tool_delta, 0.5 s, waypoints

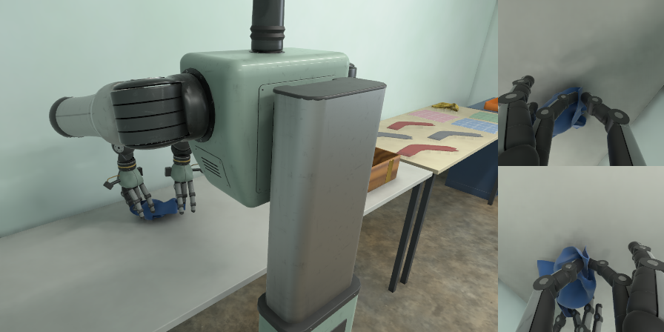R -244 615 1072, -9 99 -5, 48 0 -88, 0, tips 0 -4 144, 23 78 145, 0 13 146, -23 89 140. L -406 621 1037, 1 100 0, -81 1 58, 0, tips 0 9 146, 23 -77 145, 0 -9 148, -23 -78 145. Base. Camera 684, 1 41 91, 100 -2 0

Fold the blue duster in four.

R513532444501506524500t500522487i500500500m500463479r500500500 L489491444500500474500t500472483i500500500m500541473r500500500 B500500500
